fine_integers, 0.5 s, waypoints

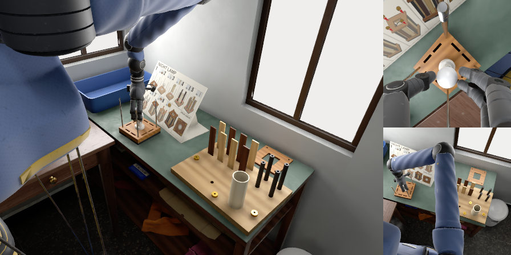R 677 177 876, -1 1 -100, -84 -54 1, 46, tips 0 -35 177, 15 33 178, -15 33 178. Camera -178 -670 1611, 70 44 -56, 56 -83 5
67724,17727,87649,-27503,15094,289,4553,0,-3488,17689,1517,3320,17796,-1517,3309,17835

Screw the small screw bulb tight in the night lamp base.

67631,17867,87637,-27430,15216,313,3499,0,-3199,17697,1517,2681,17795,-1517,2495,17835
